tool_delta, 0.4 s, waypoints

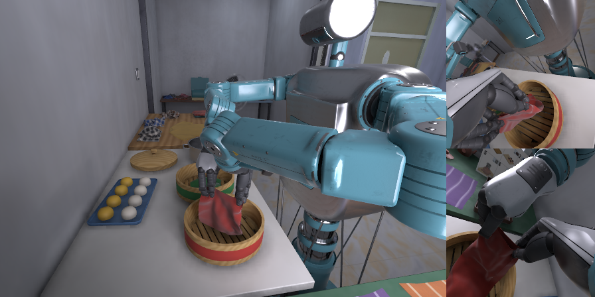R -25 310 492, 0 100 0, -33 0 -95, 0, tips 14 40 125, 22 49 125, 7 49 126. L 55 310 464, 0 100 0, -34 0 -94, 0, tips 13 -39 125, 22 -49 125, 4 -49 125. Base. Camera 1274, 1 36 93, 100 -3 0

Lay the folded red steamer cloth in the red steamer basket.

R501510505500500500501t505529487i496480490m498490494 L500511505500500500500t505469486i497520490m501509495 B500500500
